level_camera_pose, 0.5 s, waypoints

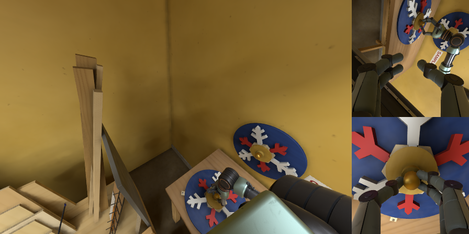R 239 783 238, 0 100 1, -21 -1 98, 21, tips 0 -19 145, 12 19 146, -12 19 147. L -78 601 -8, 78 53 33, 31 -79 53, 25, tips 0 21 145, 12 -20 147, -12 -20 147. Base. Head -26 39. Camera 1690, 0 63 78, 100 0 0
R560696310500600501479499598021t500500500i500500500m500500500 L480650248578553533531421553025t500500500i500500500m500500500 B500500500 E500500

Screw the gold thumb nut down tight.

R559696310500600500580500559006t500510496i500491498m500490497 L481650248578553533531421553025 E501500
